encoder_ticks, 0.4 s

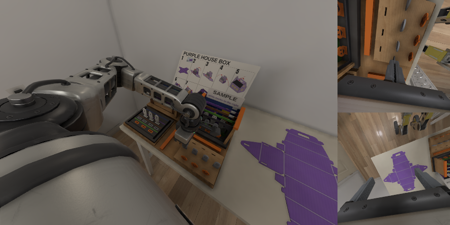R joints -8 131 35 99 -45 102 -150, 342 -316 427, 0 0 -100, 0 100 0, 110. L joints 75 52 -94 128 -107 83 -6, 323 169 59, 0 0 -100, -99 -12 0, 2. Torso joints 427. Base. Head 43 45. Camera 99 56 483, 52 48 -71, 68 -73 0
1962,3534,2442,3172,1533,3214,336,110,2899,2637,979,3502,828,2996,1981,2,427,0,0,2048,2538,2559

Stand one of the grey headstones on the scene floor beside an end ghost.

1962,3534,2442,3173,1532,3214,337,110,2943,2645,986,3519,875,3014,1984,0,427,0,0,2048,2538,2559
